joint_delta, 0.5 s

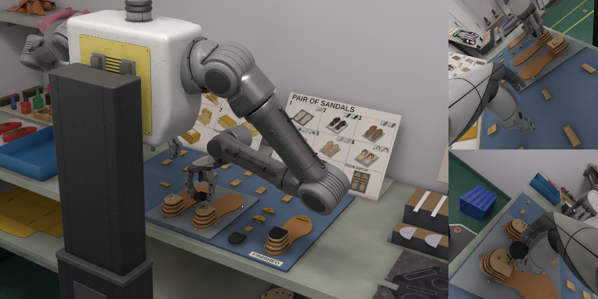R joints 16 41 -73 135 30 -62 -6, 284 -30 99, 0 0 -100, 0 100 0, 35, tips 14 23 134, 25 74 135, 7 74 135, -11 46 61. L joints 31 68 -62 121 83 -44 -43, 442 237 118, 0 0 -100, 0 100 0, 75, tips 11 -5 134, 26 -96 136, 7 -96 136, -11 -44 71. Torso joints 913. Base. Camera -1088 -948 989, 78 48 -41, 53 -85 3

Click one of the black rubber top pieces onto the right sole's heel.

R509359457443430435550485t501521495i499490497m499488496r500501500 L500500500501498500502500t500500500i500500500m500500500r500500500 B500500500
